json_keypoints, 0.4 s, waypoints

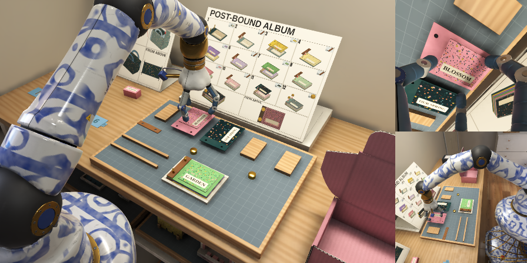R 637 96 72, 1 -1 -100, 100 -1 1, 77, tips 0 -46 147, 40 23 146, -40 23 146. Base. Camera -47 -367 658, 65 43 -63, 55 -83 0
{"arm": {"points": [636.5, 96.8, 191.9, 588.9, 96.6, 71.6, 685.5, 95.7, 72.2], "thumb": [0.0, -46.0, 146.6], "index": [40.1, 23.0, 146.3], "middle": [-40.3, 23.3, 146.5]}, "base": [0.0, 0.0, 0.000]}

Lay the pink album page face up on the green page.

{"arm": {"points": [637.8, 96.9, 169.5, 590.3, 96.3, 49.3, 686.6, 96.2, 49.8], "thumb": [0.0, -45.7, 146.3], "index": [40.2, 23.6, 146.2], "middle": [-40.1, 22.7, 146.3]}}
